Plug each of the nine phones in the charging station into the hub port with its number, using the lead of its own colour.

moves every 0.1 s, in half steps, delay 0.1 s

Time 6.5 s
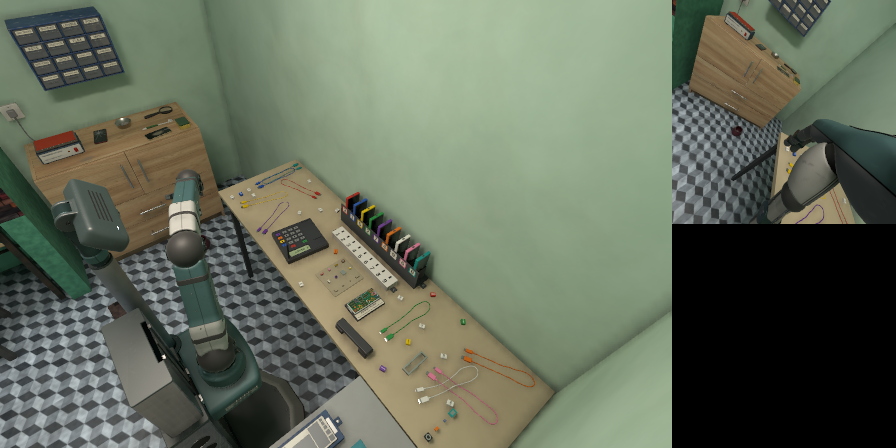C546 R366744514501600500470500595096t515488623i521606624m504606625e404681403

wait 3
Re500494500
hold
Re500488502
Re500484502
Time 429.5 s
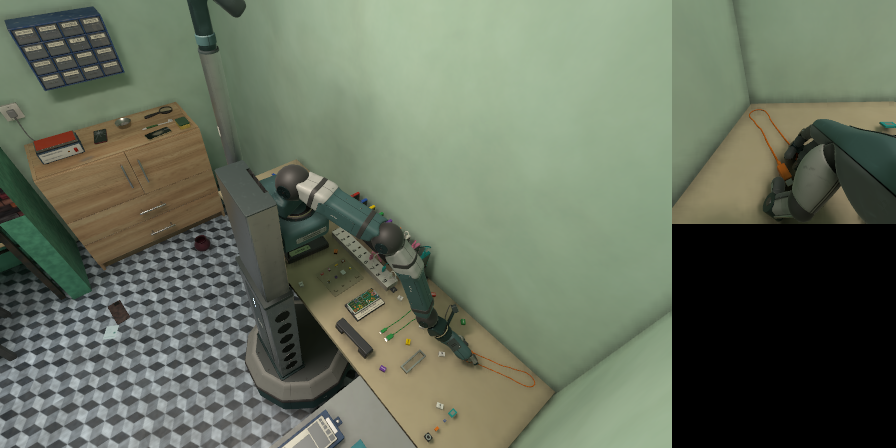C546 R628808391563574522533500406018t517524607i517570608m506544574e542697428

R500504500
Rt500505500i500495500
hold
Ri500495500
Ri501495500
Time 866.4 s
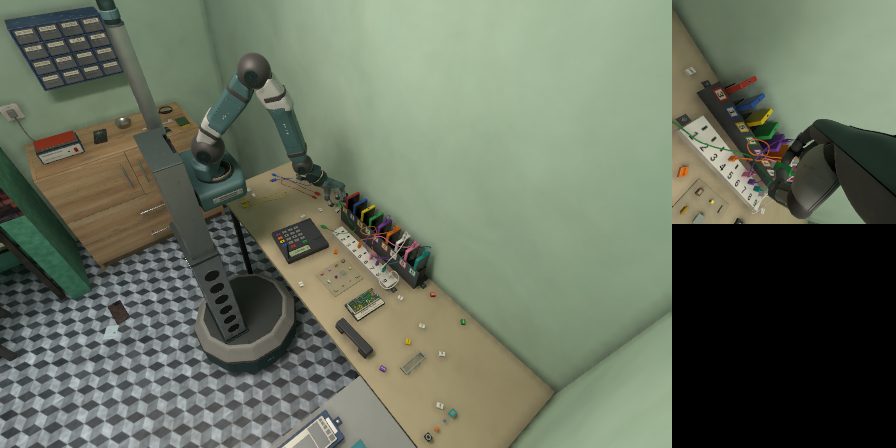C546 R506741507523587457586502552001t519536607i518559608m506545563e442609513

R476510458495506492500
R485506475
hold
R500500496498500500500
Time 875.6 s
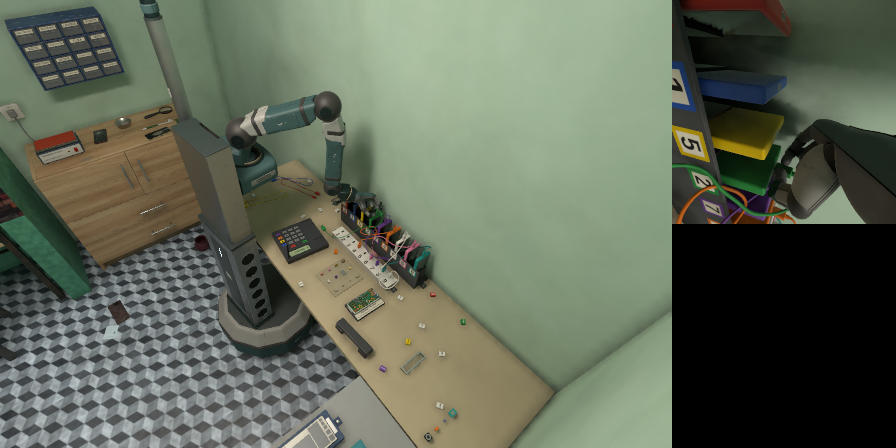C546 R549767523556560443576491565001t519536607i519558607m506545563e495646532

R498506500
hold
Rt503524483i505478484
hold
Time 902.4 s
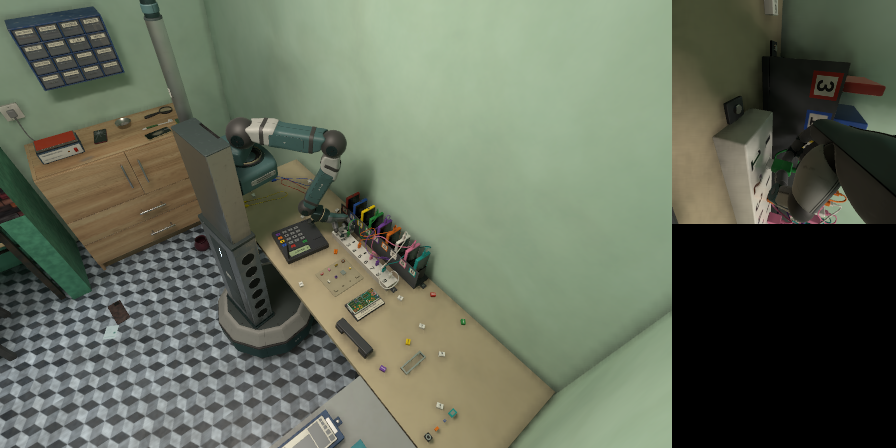C546 R521797519553560440578492562003t517534606i518560608m507545563e501680528

R502502500494496497500i505477484
R500502500498500498500t504523486
R500504498504502502500i505477483
R500504498507504505500
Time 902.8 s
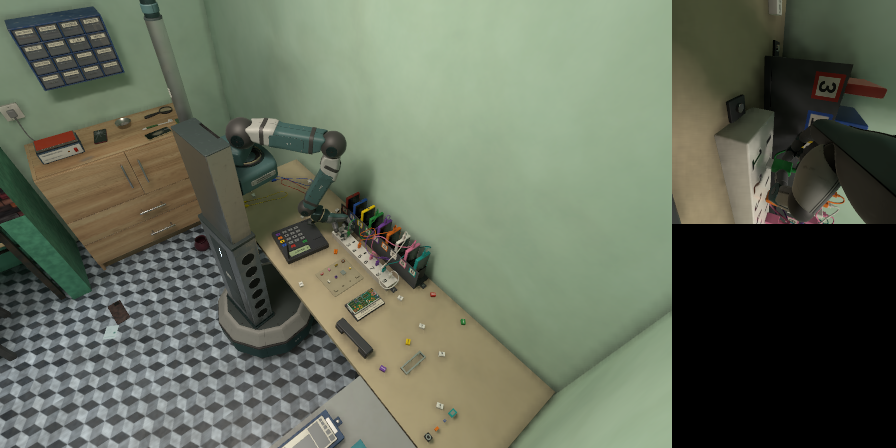C546 R521797519554559440578492562003t517534606i518560608m507545563e501681528

R498504500507504505500
R496506500502500502500
R496506502496498498500
R496506502491496495500
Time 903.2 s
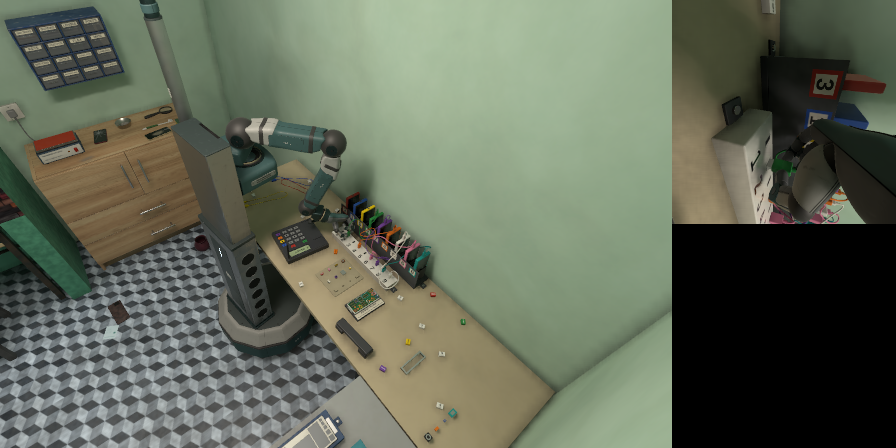C546 R521797519552561440579492561003t517534606i518560608m507545563e501680527

R498508500491496495500
R500508500498500500500
R500508498504502504500
R498506498504502504500
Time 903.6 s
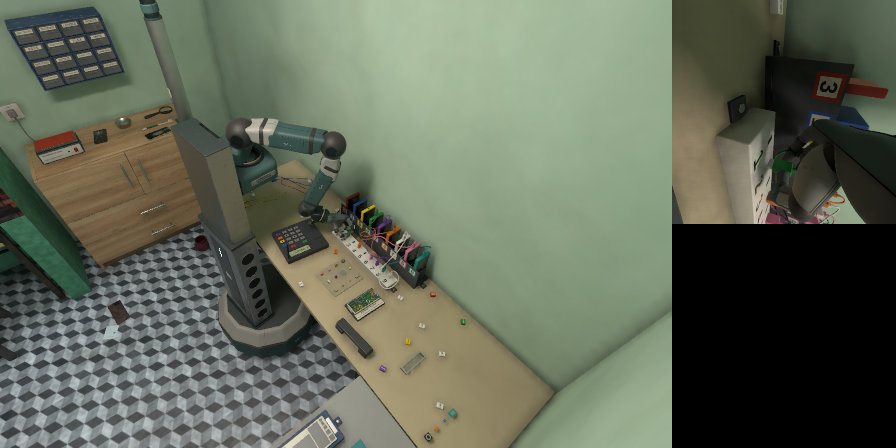C546 R521797519554559440578492562003t516535606i518560608m507545563e501682528

hold
hold
hold
R496508500
R496508500496498498500
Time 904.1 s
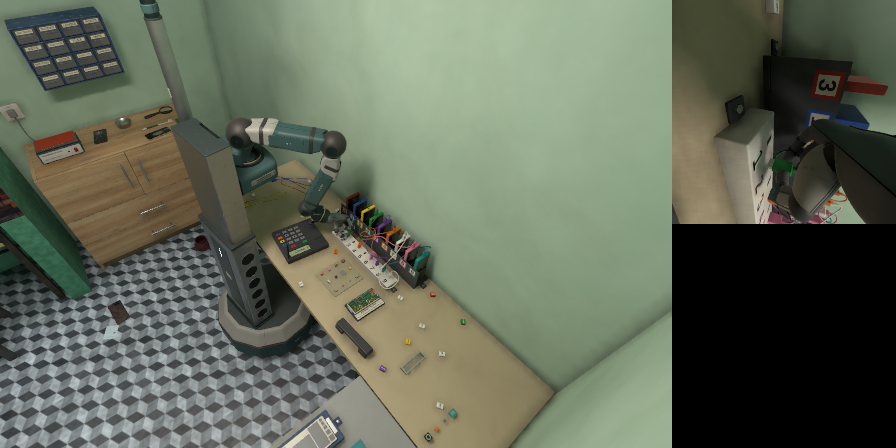C546 R521797519553560440579492561003t516535606i518560608m507545563e501681528

R494508501494496497500
R494508501498498500500
R496508502505502506500t506522487
R496508502507502507500
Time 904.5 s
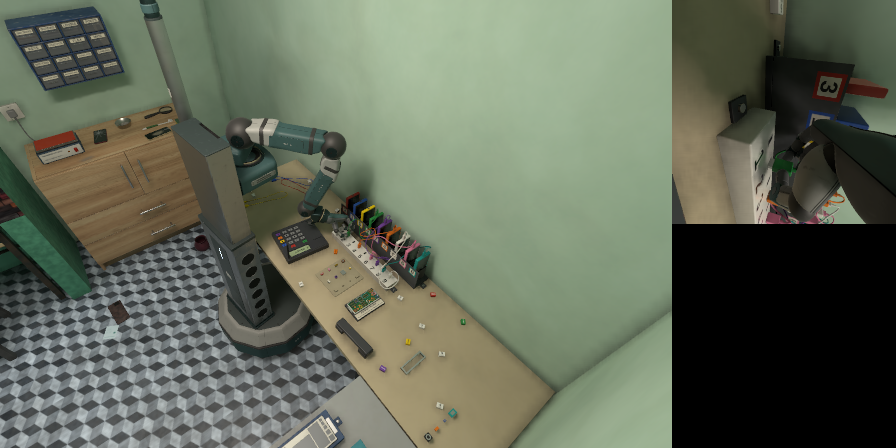C546 R521797519554558439578492562002t516535606i518560608m507545563e501682528

R494508503505502506500
R494508503500500502500
R494510503496498498500
R494510501492496497500t504523485i505476483
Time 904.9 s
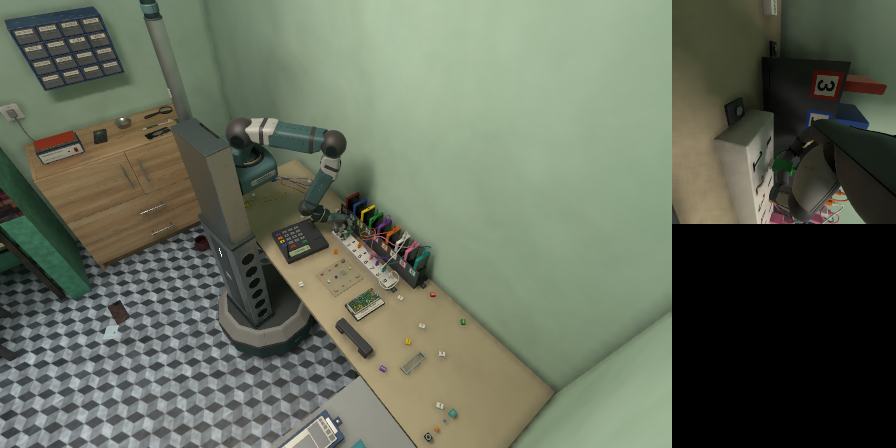C546 R520797520552561440579492561003t517535606i518560608m507545563e501680528

R496508500492496497500
R498508500498500500500
R500506498504502504500
hold
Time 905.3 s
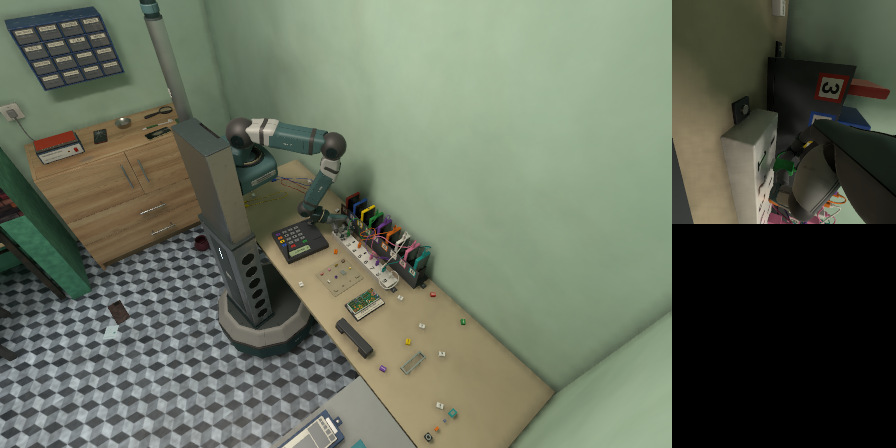C546 R520798519554559440578492562002t516535606i518561609m507545563e501683528

R498506500
hold
hold
hold
hold
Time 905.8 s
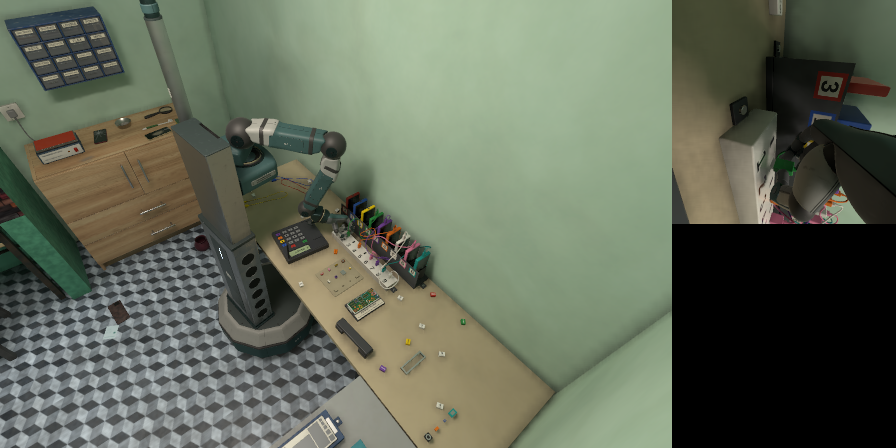C546 R520798519553560440578492562002t516536606i518561609m507545563e501682528

R498506500498498498500
R500508500494498497500
hold
R500508498
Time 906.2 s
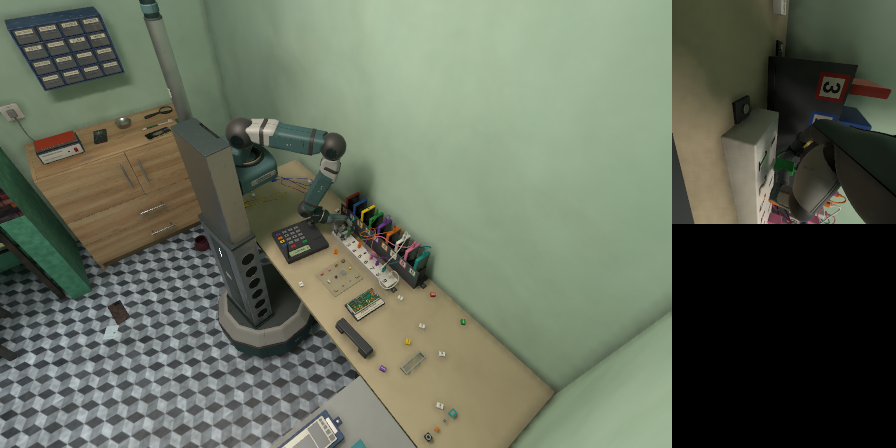C546 R520798519555557439578492563002t516536605i518561609m507545563e501683528

R498510498500500504500
R498510500505502506500
R496510500507502507500
R496512502505502506500
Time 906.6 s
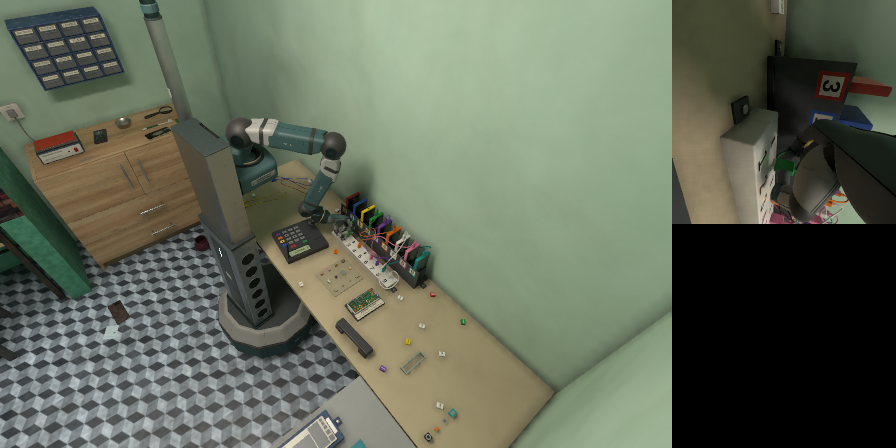C546 R521798519553560440579492561002t516536605i518561609m507545563e501682527

R496512502500500502500
R498512500496498498500
hold
R498514500
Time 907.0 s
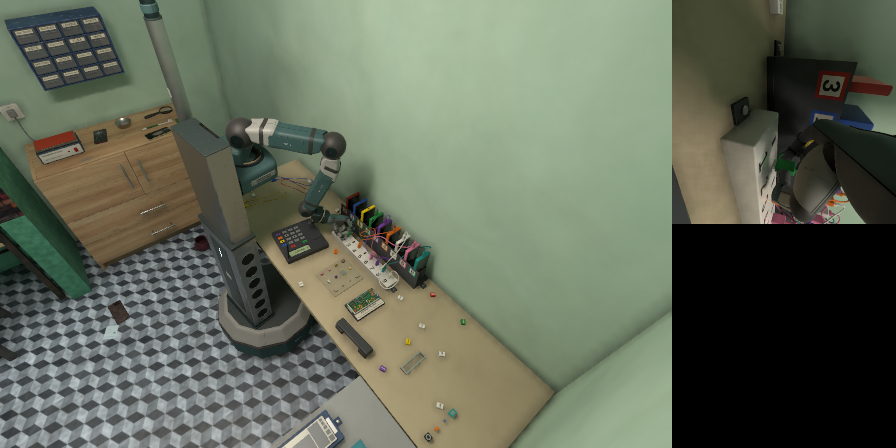C546 R520798519553560440579492561002t515536605i518561609m507545563e501682527

R498514500500500502500
hold
R498510500
hold
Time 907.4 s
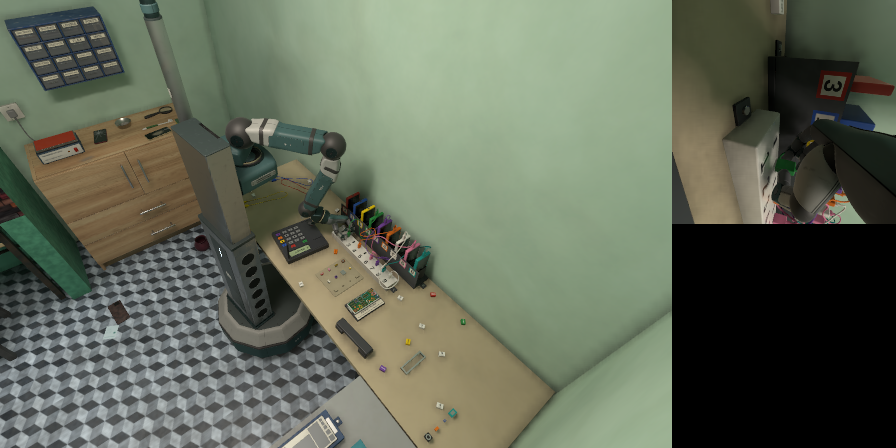C546 R520799519552561440579492561002t515536605i518561609m507545563e501682527

R498508500t505517490i504480487
R500504500t501506497i501492496
R500498500t500499500i500501500
Rt499497501i500503500
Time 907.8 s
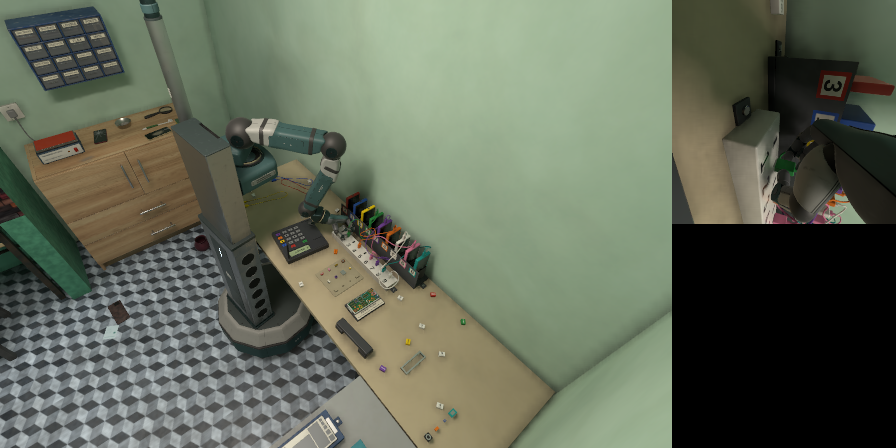C546 R520799519552561440579493561003t515535605i518561609m507545563e501682527

R502498500t499495501i500505500
R502486500
R502476500t501498500m500500501
R504472498t502499500m500499505
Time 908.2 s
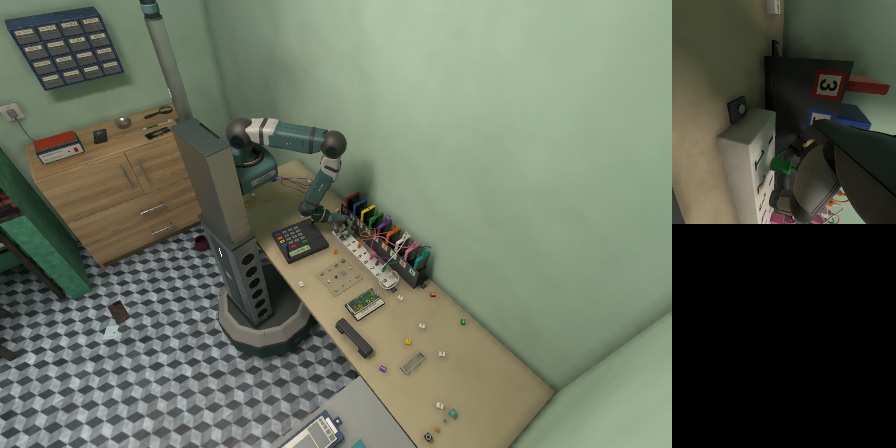C546 R521797519552561440579493561009t514531606i518566609m507545563e501681527

R502474498t503499500i500499499m500498507
R502484498t502498500m500499508
Rm500500508
hold
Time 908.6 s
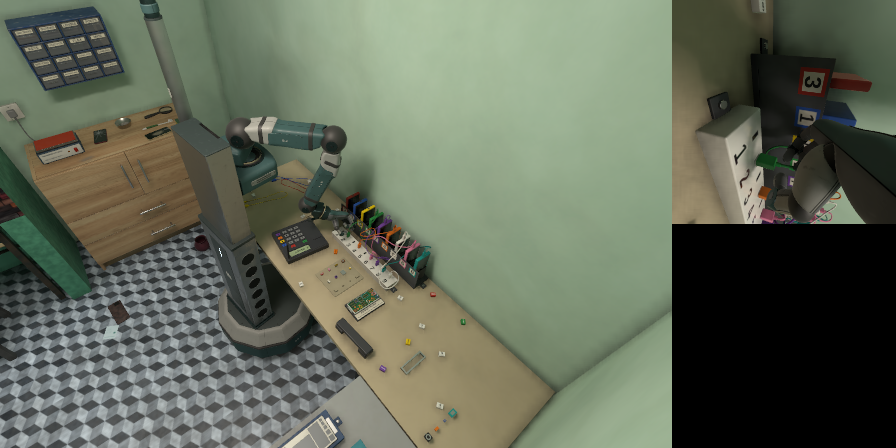C546 R521792519552561440579493561010t517529606i518565608m507543571e501675527

R500500500m499501504
hold
hold
hold
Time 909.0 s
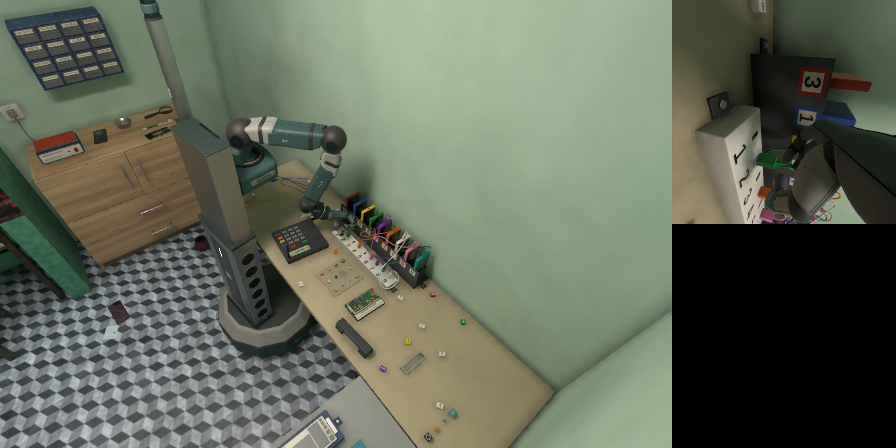C546 R521792519552561440579493561011t517529606i518565608m506544576e501675527

hold
R500502500t500504501i500495500m500500499
hold
R500502500i500495500
Rt501503500i501495500
Ri501495500
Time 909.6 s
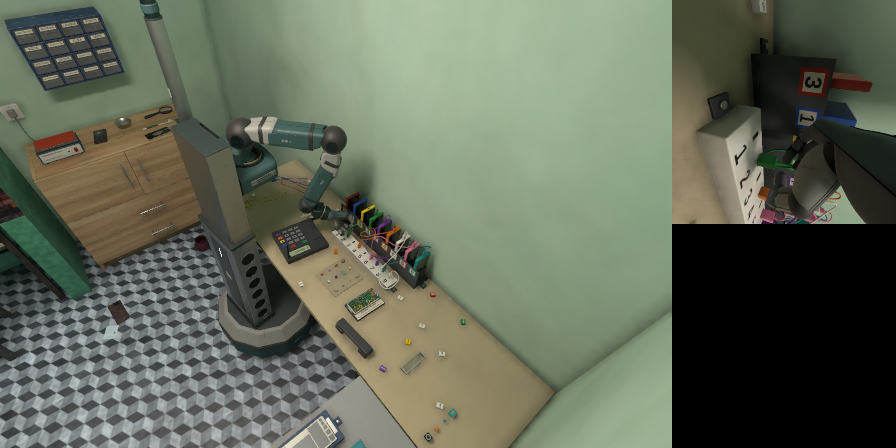C546 R521793519552561440579493561005t517532607i518561608m506543574e501676527

Ri501494500
R500504500t500502500i500494500
R498508498t500503500i501494499
R498510498i501494499
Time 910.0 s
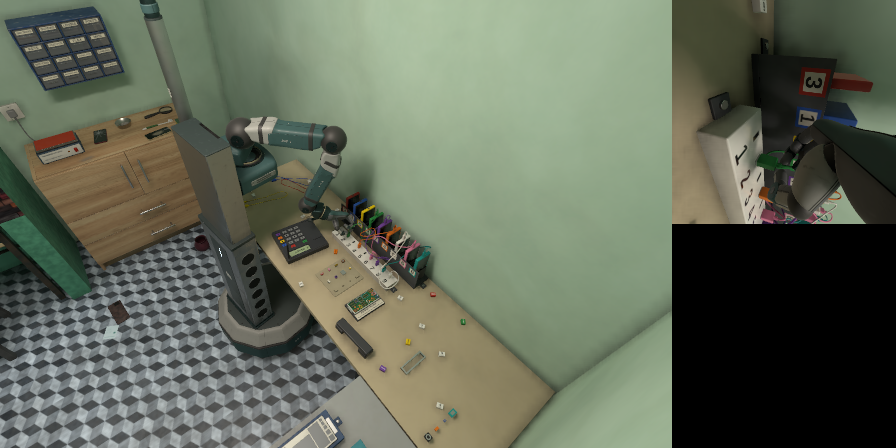C546 R521793519552561440579493561000t518535607i519555609m506543574e501676527

R498512500498500500500t500503500i501494498
R496514502494496497500t500503500
R498514502491494495500t500504500i500495498
R496512500498498500500t501504500
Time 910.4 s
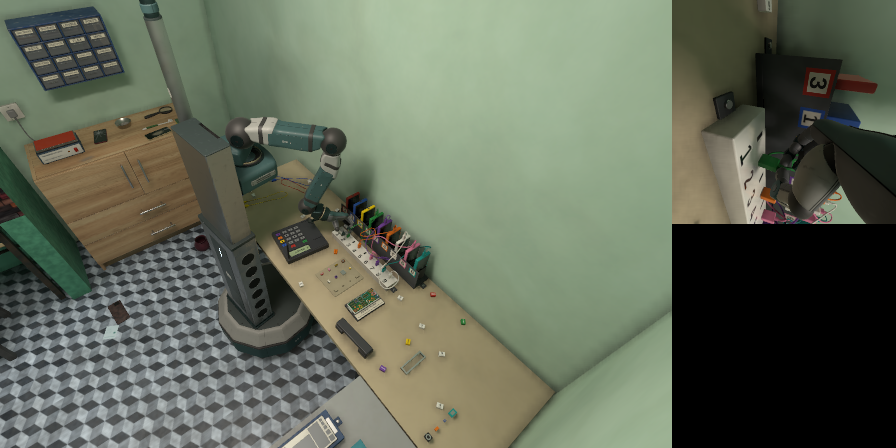C546 R521794519555557439578493563000t517538606i519553608m506543574e501679528

R492512499507504507500t501505500i500499500
R491514495513508513500t502504497i501495497m500500499
R493514493513508513500t503513491i503485490m500500497
R495516494505504506500t505520484i505478483
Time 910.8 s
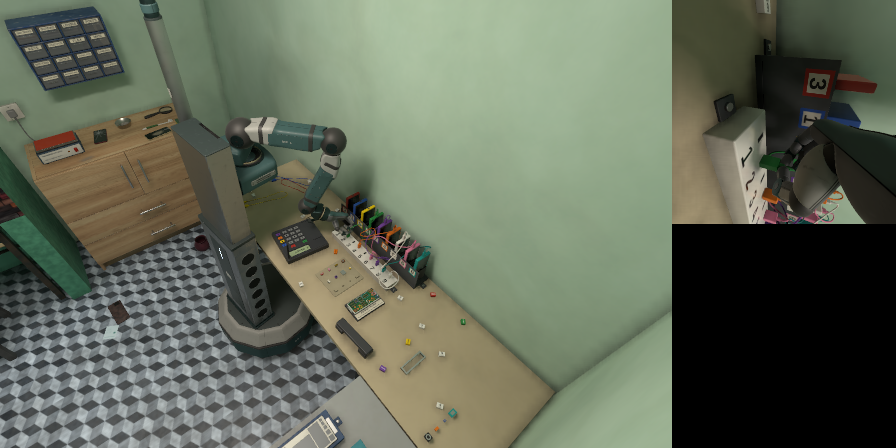C546 R521794519551562441579492560000t516541607i519554609m506544574e501677527

R496516498494498499500t505522483i506476482m500500497
R492518501492496497500t504519486i505478484m500500497
R490518501494496499500m500500497
Rm500500497
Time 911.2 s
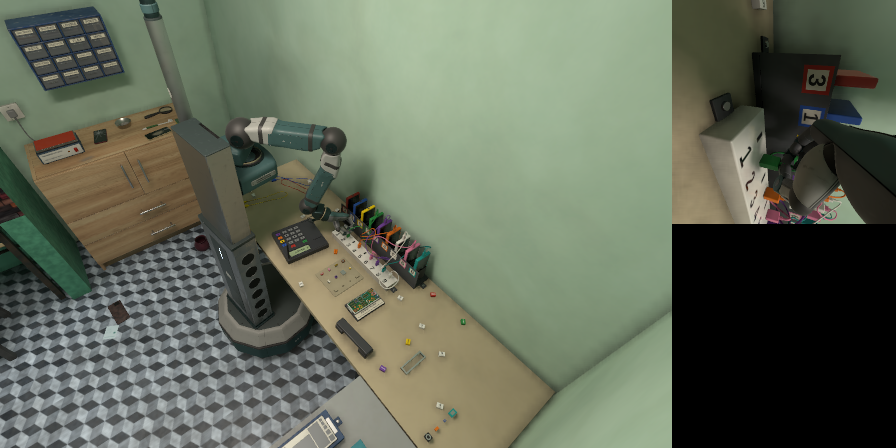C546 R521794519551562440580492560000t517544604i519552606m506544570e501677527

R490520499496498502500m500500497
Rm500500497
Rm500500497
Rm500500497
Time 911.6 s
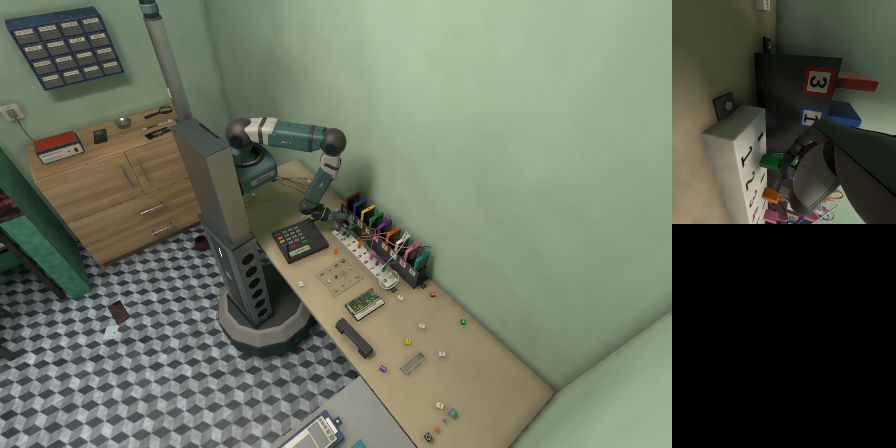C546 R521794519552560440579492561000t517544604i519552606m506544566e501678527

R492518499t504518486i505479485
R494514499t503511492i503486490m500500501
R496510498t501497500i500501498m500500505
R498506498t501486503i499512501m500498507
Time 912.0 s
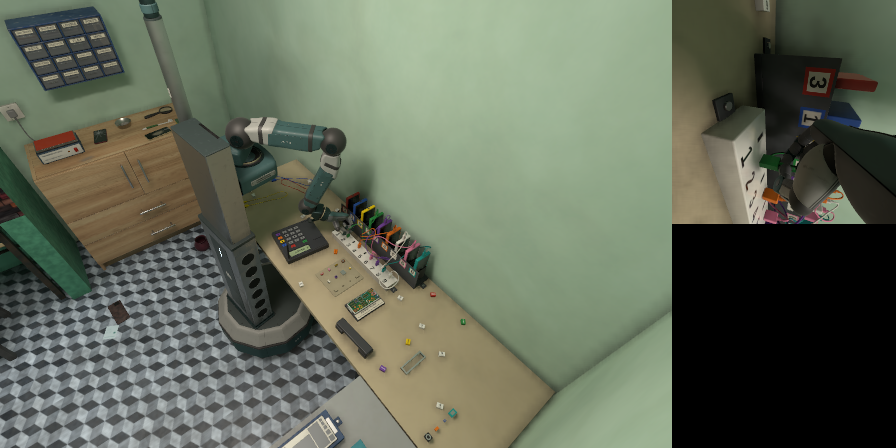C546 R521794519552561440579492561000t517544604i519552606m506544564e501678527

R498504500t501484504i498515502m500500508
R498502500t501483504i498515502
R500498498t501490501i499508501m500502505
R502496498t500499499i500501500
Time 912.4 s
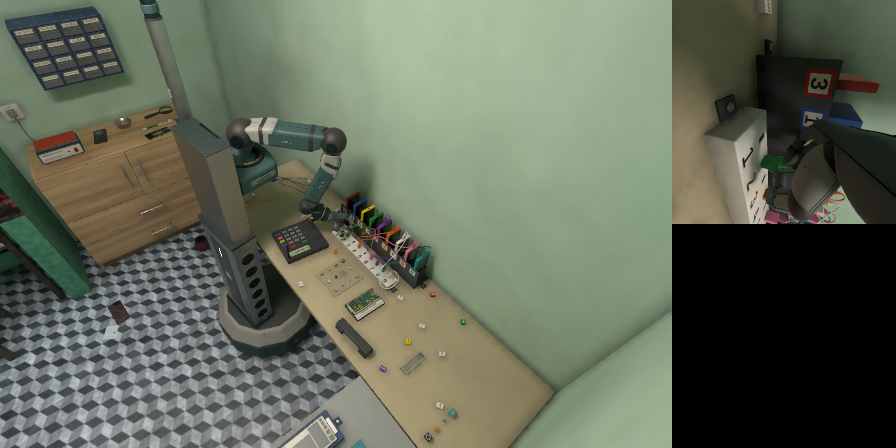C546 R521795519552561440579493561011t518529607i518566608m506543573e501677527

R502496500i500498500m500501503
R498496502t500503499
R496494504500498500500m500500501
R493492507t500501500i500499500
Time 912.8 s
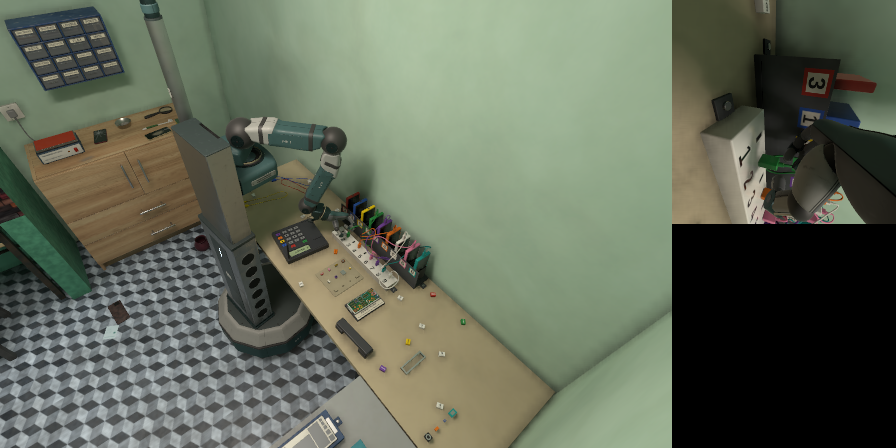C546 R521794519552561440579493561013t518527607i517567608m506544576e501677527

R489490509500498500500m500500499
R489492507
R490494505m500500498
hold
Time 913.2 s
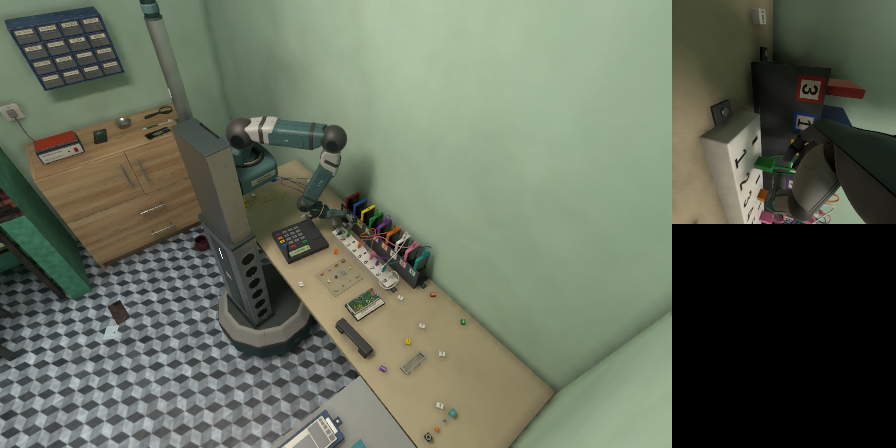C546 R519792521553561441578493562012t518528607i517566608m506544575e501675528

hold
R500500500
hold
R498496502
R495472507500498500500
R487446511500496504500
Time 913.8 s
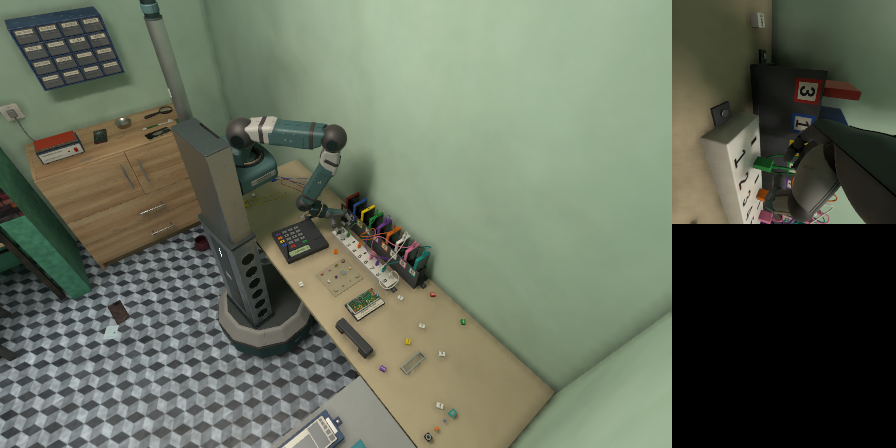C546 R518790521553561441578493563012t518528607i517566608m506544574e501673529

R475432509502498516500
R462428500501500532500
R453438489503504546500
R448452479506508556500
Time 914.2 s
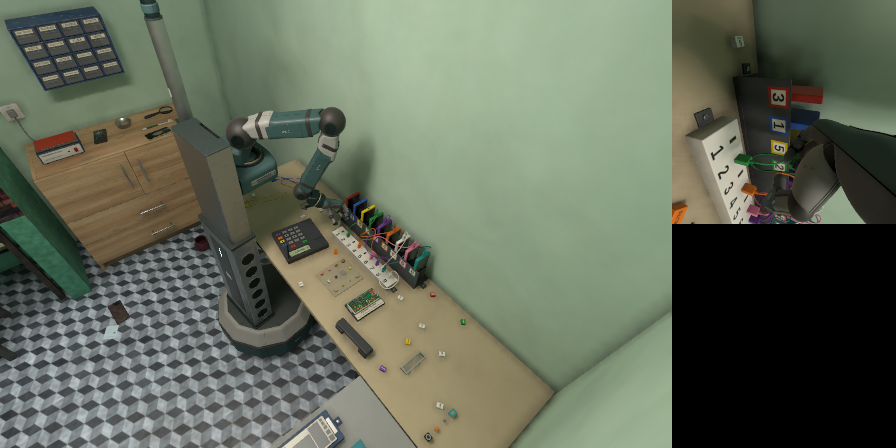C546 R513778523546567442577502564012t518528607i517566608m506544574e498655530

R446458467508514557500
R447462455507518552500
R455476438506522536500
R466490425504528518500
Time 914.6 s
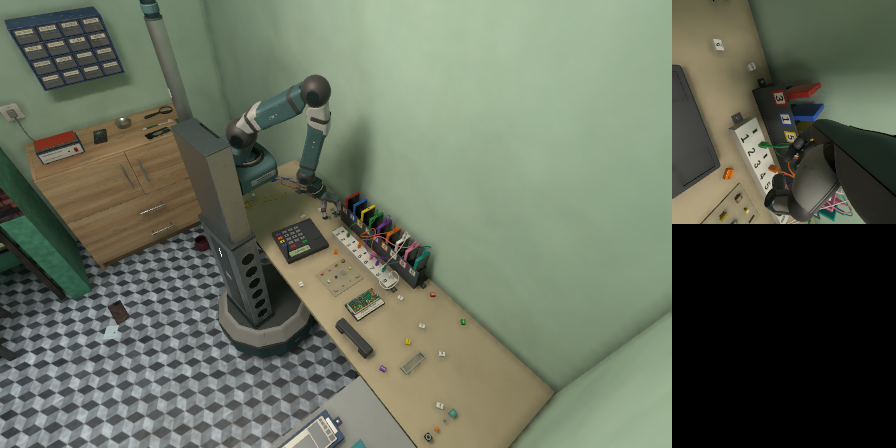C546 R498768515508583444576531557012t518528607i517566608m506544574e482625523

R477496430503526506500
R484498447500518502500
R491500471
hold
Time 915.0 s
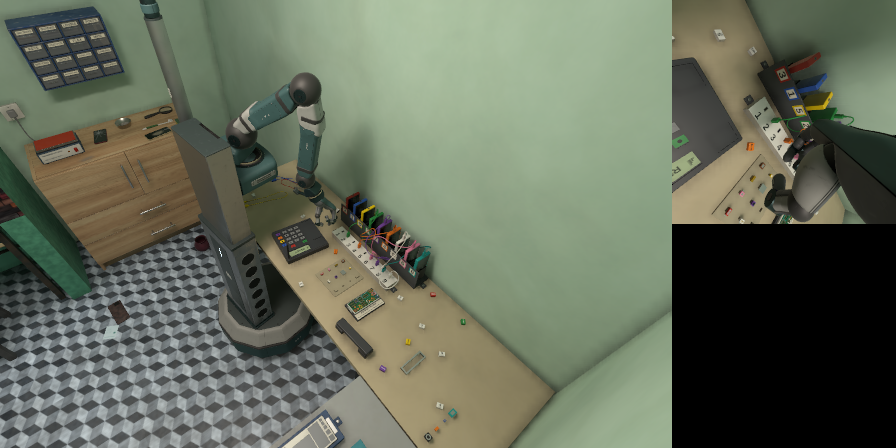C546 R493767504495584445583534545012t518528607i517566608m506544574e479624515

hold
hold
R500500498 B499500501
B491500510
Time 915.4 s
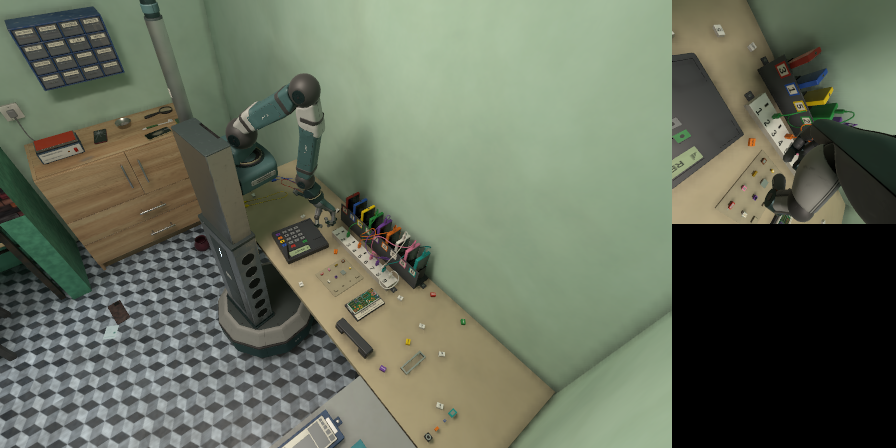C546 R493767503495583445583534544012t518528607i517566608m506544574e478624514

B476499525
B461499540
R494498497 B451498549
B448498554
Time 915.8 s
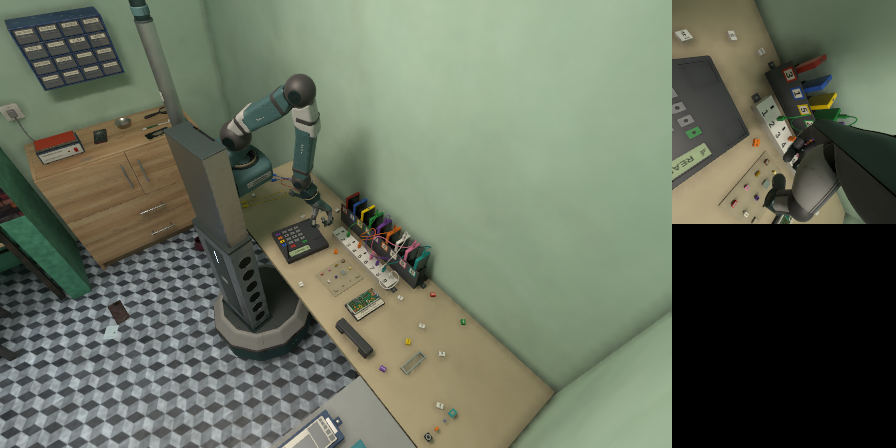C546 R488767502499583444579535550012t518528607i517566608m506544574e472624513

B451498552
B460498543
B474499528
B489500510
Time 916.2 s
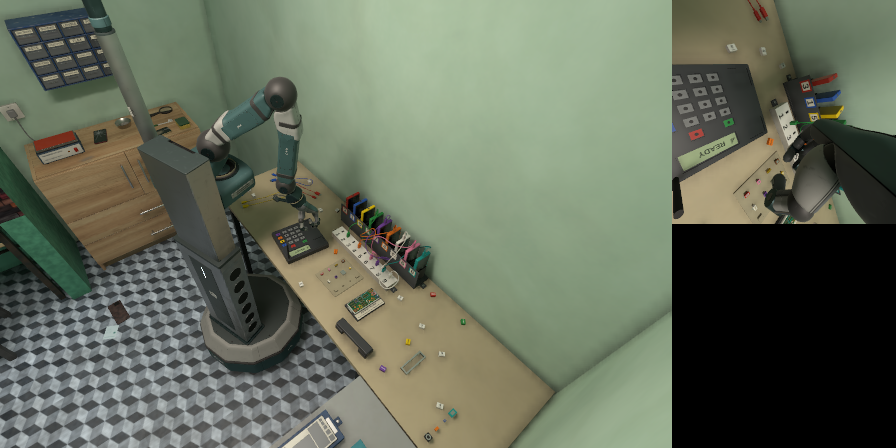C546 R476767499508583445570534563012t518528607i517566608m506544574e459624507

R504502504
hold
hold
hold
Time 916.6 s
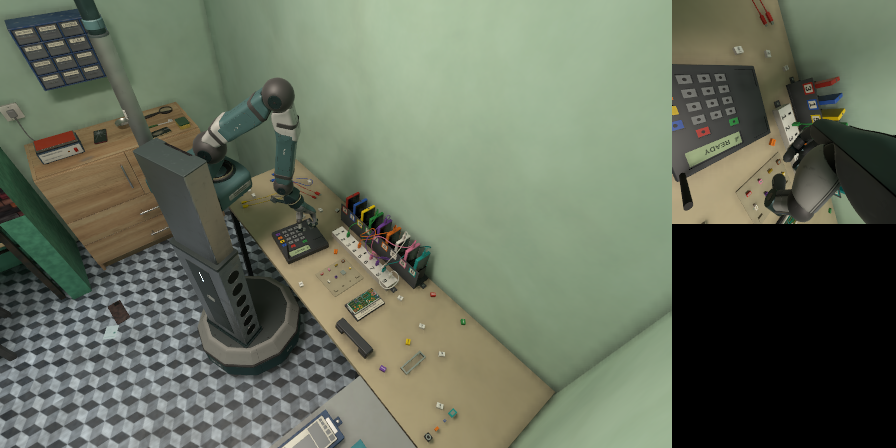C546 R476767499508583445570535563012t518528607i517566608m506544574e459624506

hold
hold
hold
hold
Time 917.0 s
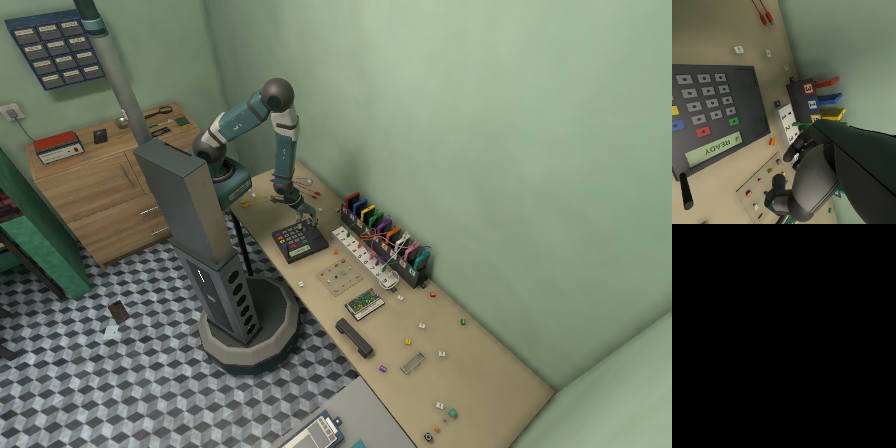C546 R476767499508583445570534563012t518528607i517566608m506544574e459624507

R495506527502496500500t500497500i500503500
R490514557504490498500
R484520582506486497500
R480524597508482497500
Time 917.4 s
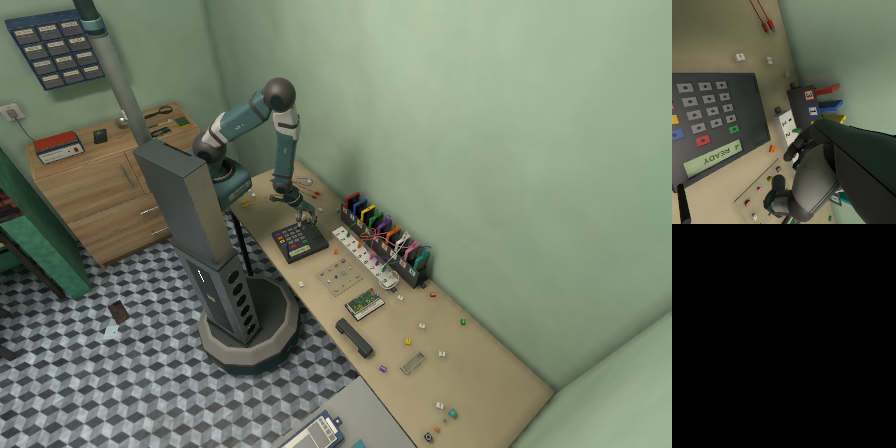C546 R475769505511584447568533566015t518526606i517568608m506544574e460625511

R479524603510480497500
R477524605510480497500
R469526604512480499500
R456526601512480499500
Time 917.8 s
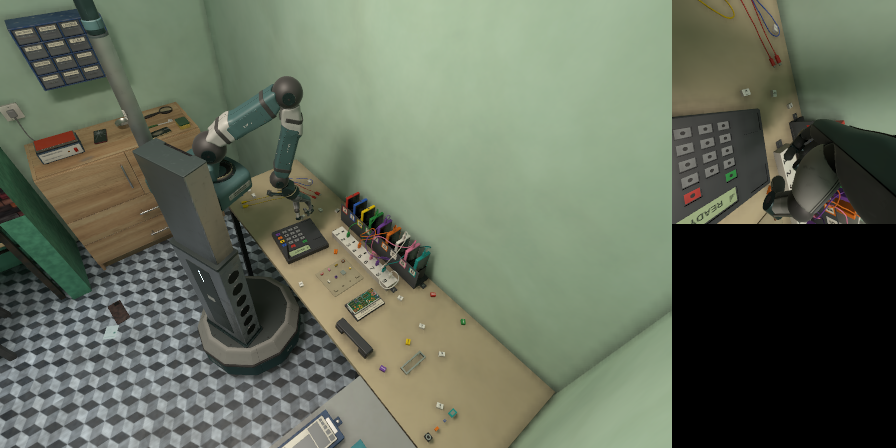C546 R471774526520587455558527577016t518525607i517569608m506544574e464632529

R448526596512478501500
R441526591512478501500
R437526587512478503500
R433526586512478503500
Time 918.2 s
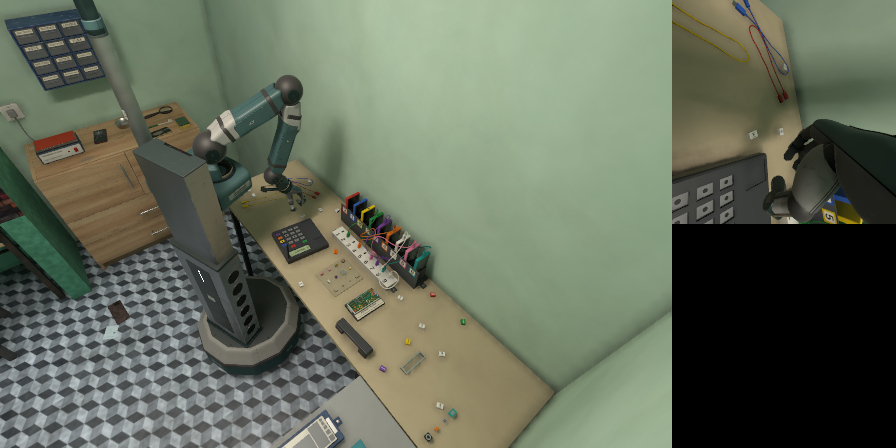C546 R461780546526590465545520587016t518525607i517569608m506544574e461641550

R426526578513478505500
R419528569513478505500
R412528564513478505500
R410528558511478507500
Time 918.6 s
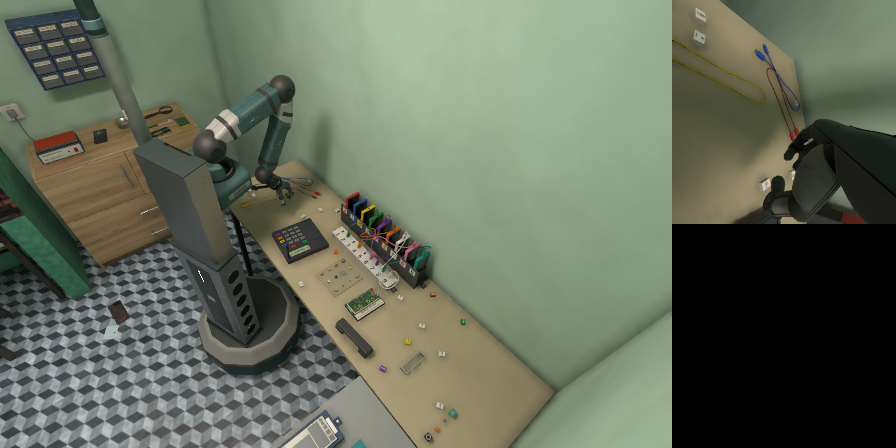C546 R446786563529593477530514594016t518525607i517569608m506544574e451650570

R405528550511478509500
R402528542511476509500
R399528533511476509500
R398528523509476511500
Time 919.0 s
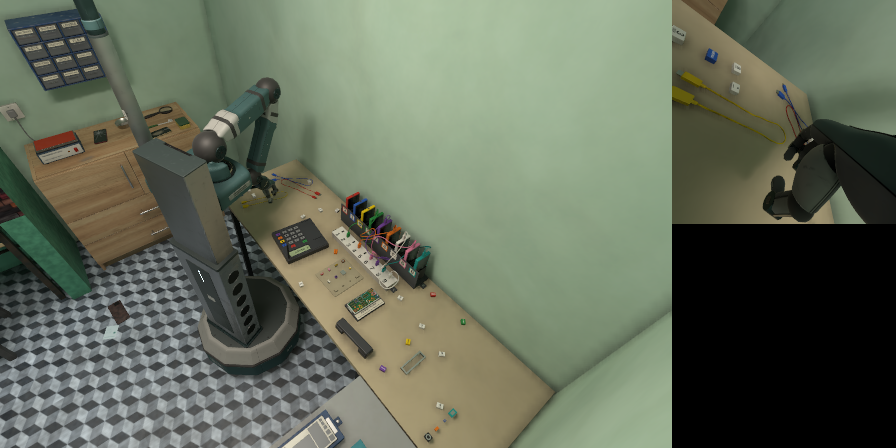C546 R426792574526596489513508599016t518525607i517569608m506544574e433661588

R403528514507478511500
R413524511507480511500
R435518509505484508500
R456512505503490506500
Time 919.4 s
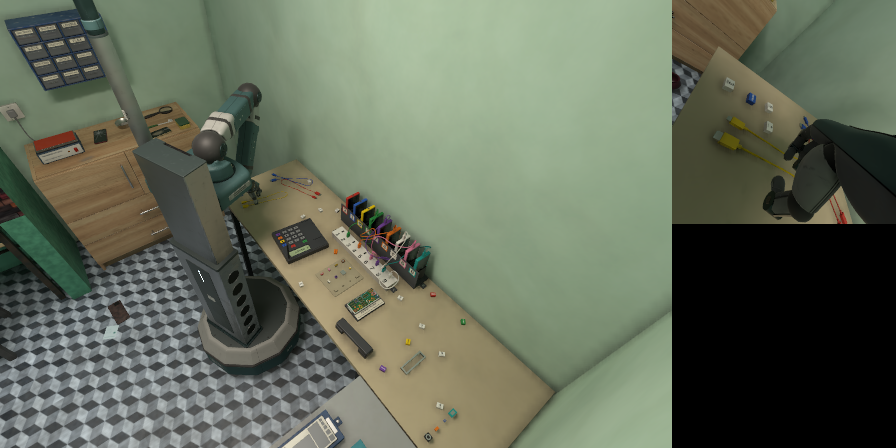C546 R406798578520598499496502600016t518525607i517569608m506544574e411671598

R474506503502494504500
R486502503
hold
hold
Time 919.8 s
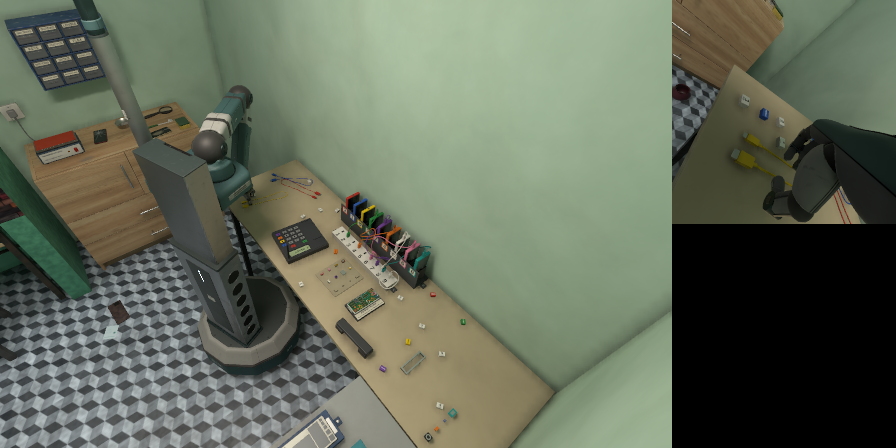C546 R400800579518598502490500599016t518525607i517569608m506544574e404674599

R500500498500500500500
hold
R500500500
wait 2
R479516494500492500500t499499500
R459530488500482500500
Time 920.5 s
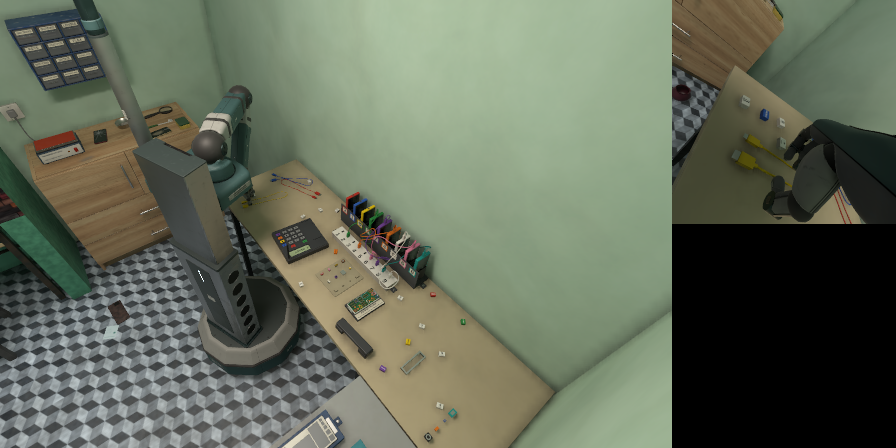C546 R399800579517598502490500599016t518525607i517569608m506544574e403674599

R461534488500482500500
R473530493500488500500
R487524493
R497518492
